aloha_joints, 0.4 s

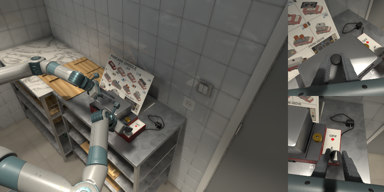R joints 70 67 -66 118 -124 72 51, 671 -398 119, 64 0 -77, 0 -100 0, 33. L joints 87 2 -82 87 -131 72 59, 731 -194 167, 62 -34 -71, -48 -88 0, 29. Torso joints 711. Base. Camera 170 -940 981, 58 50 -65, 69 -72 5
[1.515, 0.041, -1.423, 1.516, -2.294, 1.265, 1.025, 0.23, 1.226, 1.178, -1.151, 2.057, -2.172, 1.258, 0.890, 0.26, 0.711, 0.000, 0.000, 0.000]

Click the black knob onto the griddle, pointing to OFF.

[1.494, 0.042, -1.434, 1.518, -2.314, 1.253, 1.032, 0.00, 1.225, 1.177, -1.151, 2.056, -2.172, 1.257, 0.890, 0.00, 0.711, 0.000, 0.000, 0.000]
